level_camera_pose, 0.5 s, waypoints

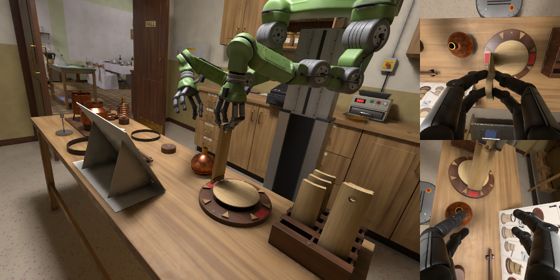R -62 211 871, 17 78 -60, -64 -38 -67, 83, tips 18 -50 147, 18 50 147, -18 50 147, -18 -50 147. L 83 210 729, -4 100 4, 71 5 -71, 4, tips 18 11 145, 18 -10 146, -18 -11 146, -18 10 145. Base. Camera 484, 4 35 94, 99 -11 0
R484553468517578440436462433083t500500500i500500500m500500500r500500500 L521553432496600504571505429004t500500500i500500500m500500500r500500500 B500500500

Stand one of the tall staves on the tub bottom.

Rt500499501 L521552432496600504571506429000t500469479i500544464m500544466r500457467
